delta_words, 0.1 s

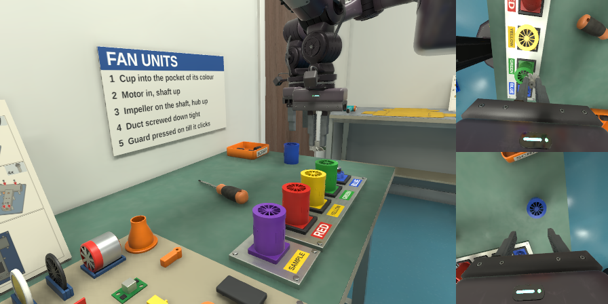R 223 145 857, 2 100 -3, 74 0 67, 66. L 207 145 625, 1 100 0, -82 1 58, 14. Base. Camera 281, -1 25 97, 100 4 0

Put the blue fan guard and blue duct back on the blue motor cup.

R left 11 down 16 away 32 tipaway 1 ccw 18 tipleft 2 L right 41 down 1 away 37 tipaway 0 close 7 B500500500
